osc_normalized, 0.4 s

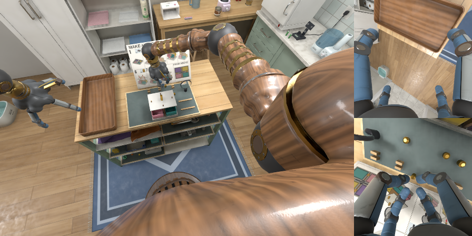R 781 -231 933, 3 -22 -97, 60 78 -16, 30, tips 0 -25 179, 24 0 179, 0 25 179, -25 0 179. L 664 352 1161, 40 3 -91, -52 -81 -26, 195, tips 0 110 179, 110 0 179, 0 -110 179, -110 0 179. Camera 64 -24 1734, 44 -19 -88, -40 -91 -1

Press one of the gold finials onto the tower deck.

[-0.001, -0.025, -0.109, 0.000, 0.000, 0.000, 0.71, 0.000, 0.013, 0.000, -0.011, 0.000, 0.000, 0.000, -0.010, 0.000, 0.010, 0.000, 0.000, 0.000, 0.000, 0.000, 0.000, 0.000, 0.000, -1.00, 0.000, 0.000, 0.000, 0.000, 0.000, 0.000, 0.000, 0.000, 0.000, 0.000, 0.000, 0.000]
